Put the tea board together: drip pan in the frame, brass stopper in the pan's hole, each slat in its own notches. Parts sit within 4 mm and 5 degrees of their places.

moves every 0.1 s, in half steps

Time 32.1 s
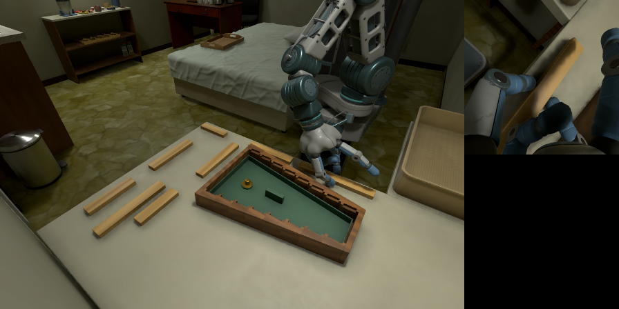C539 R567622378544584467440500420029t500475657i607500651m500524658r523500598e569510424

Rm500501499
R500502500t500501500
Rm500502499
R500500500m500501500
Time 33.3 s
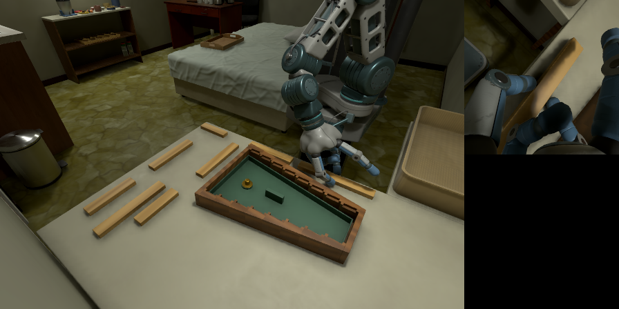C539 R567621378544584467440500420029t500476657i607500651m500524658r523500598e569510424

R502502502
hold
hold
Rt500502500m500494500
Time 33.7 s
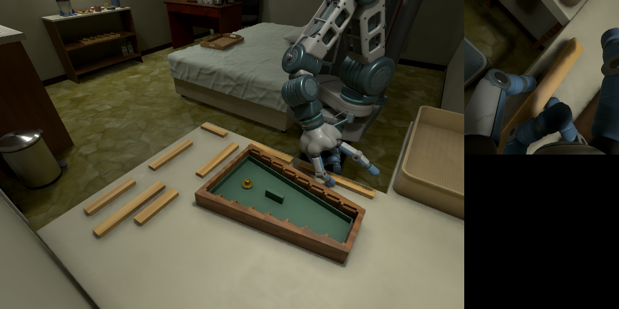C539 R567622378544584467440500420029t500476657i607500651m500524658r523500598e569510424

hold
Rt500501500m500493499
Rt500501500m500493499
Rt500502500m500492498
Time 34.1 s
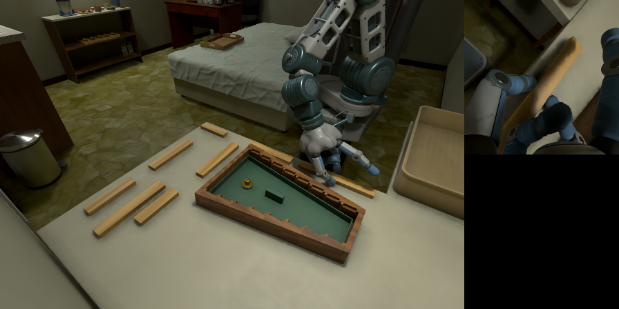C539 R567621378544584467440500420025t500476658i607500651m500520659r523500598e569510424

Rt500504499m500491498
Rt500506499m500490497
Rt500507498m500489495
Rt500508497m500490495
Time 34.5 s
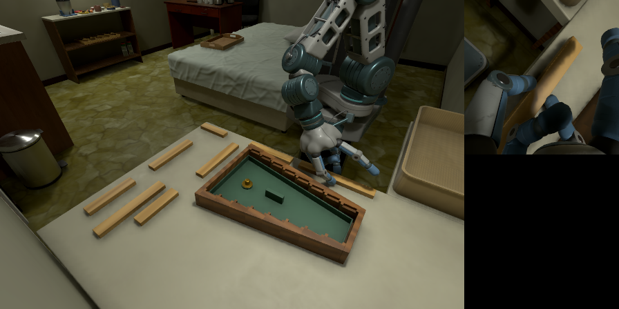C539 R567621378544584467440500420023t500477659i607500651m500519659r523500598e569510424

Rt500509495m500492495
hold
hold
R496484499500504502500
